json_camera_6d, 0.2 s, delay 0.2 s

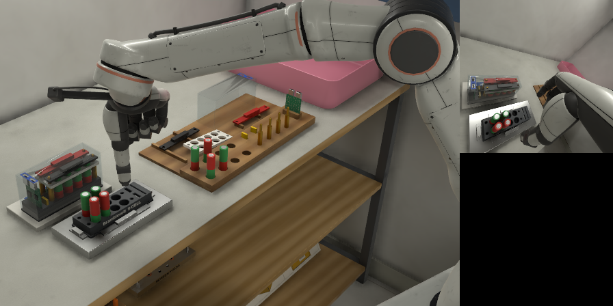R -193 4 1239, -4 81 58, -6 -59 81, 69, tips 22 6 177, 21 131 178, 9 62 105, -14 57 94, -31 55 85. Camera 1604, 4 -84 -54
{"arm": {"position": [-0.193, 0.004, 1.239], "rotation": [-0.997, 0.002, -0.073, -0.061, -0.585, 0.809], "gripper": 0.069, "thumb": [0.022, 0.006, 0.177], "index": [0.021, 0.131, 0.178], "middle": [0.009, 0.062, 0.105], "ring": [-0.014, 0.057, 0.094], "little": [-0.031, 0.055, 0.085]}}

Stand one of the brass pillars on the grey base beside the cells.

{"arm": {"position": [-0.123, -0.036, 1.296], "rotation": [-0.997, 0.007, -0.077, -0.067, -0.575, 0.815], "gripper": 0.044, "thumb": [0.022, 0.023, 0.173], "index": [0.021, 0.111, 0.174], "middle": [0.009, 0.062, 0.105], "ring": [-0.014, 0.057, 0.094], "little": [-0.030, 0.056, 0.085]}}
